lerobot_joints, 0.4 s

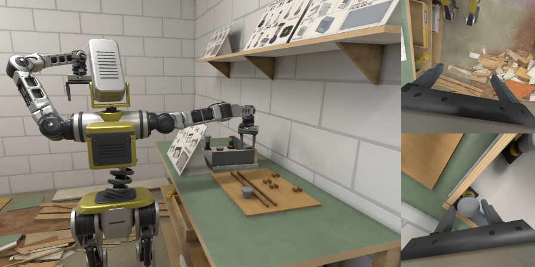R joints -10 99 -8 42 -71 85 171, 248 -747 962, -1 -1 -100, 63 77 -1, 60. L joints 154 29 -122 89 -37 99 -132, 373 153 1246, 0 0 -100, 0 100 0, 110. Torso joints 401. Base. Camera -1105 -47 1371, 93 -28 -22, -29 -96 1
{"right_j1.pos": -10.1, "right_j2.pos": 98.6, "right_j3.pos": -8.4, "right_j4.pos": 41.9, "right_j5.pos": -71.3, "right_j6.pos": 84.5, "right_j7.pos": 170.5, "right_grip.pos": 54, "left_j1.pos": 154.4, "left_j2.pos": 29.4, "left_j3.pos": -121.9, "left_j4.pos": 88.9, "left_j5.pos": -37.5, "left_j6.pos": 99.3, "left_j7.pos": -132.2, "left_grip.pos": 100, "t1.pos": 401.5, "forward.pos": 0.0, "left.pos": 0.0, "turn_left.pos": 0.0}

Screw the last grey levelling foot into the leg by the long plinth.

{"right_j1.pos": -5.7, "right_j2.pos": 100.4, "right_j3.pos": -10.1, "right_j4.pos": 41.9, "right_j5.pos": -71.7, "right_j6.pos": 87.3, "right_j7.pos": 156.1, "right_grip.pos": 54, "left_j1.pos": 154.4, "left_j2.pos": 29.4, "left_j3.pos": -121.9, "left_j4.pos": 88.9, "left_j5.pos": -37.5, "left_j6.pos": 99.3, "left_j7.pos": -132.2, "left_grip.pos": 100, "t1.pos": 401.5, "forward.pos": -0.1, "left.pos": 0.0, "turn_left.pos": 0.0}
